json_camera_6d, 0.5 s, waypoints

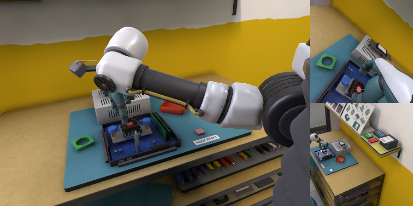R -98 33 555, 6 90 42, -39 -37 85, 59, tips 15 10 125, 23 84 126, 6 84 126, -10 41 66, -21 40 59. Base. Camera 356, -7 -90 -42
{"arm": {"position": [-0.098, 0.033, 0.555], "rotation": [-0.919, 0.217, -0.328, -0.388, -0.368, 0.845], "gripper": 0.059, "thumb": [0.015, 0.010, 0.125], "index": [0.023, 0.084, 0.126], "middle": [0.006, 0.084, 0.126], "ring": [-0.010, 0.041, 0.066], "little": [-0.021, 0.040, 0.059]}, "base": [0.000, 0.000, 0.000]}

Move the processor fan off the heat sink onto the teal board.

{"arm": {"position": [-0.077, 0.030, 0.556], "rotation": [-0.938, 0.206, -0.281, -0.340, -0.375, 0.862], "gripper": 0.058, "thumb": [0.015, 0.010, 0.125], "index": [0.023, 0.084, 0.126], "middle": [0.006, 0.084, 0.126], "ring": [-0.010, 0.040, 0.066], "little": [-0.021, 0.040, 0.058]}, "base": [0.000, 0.000, 0.000]}
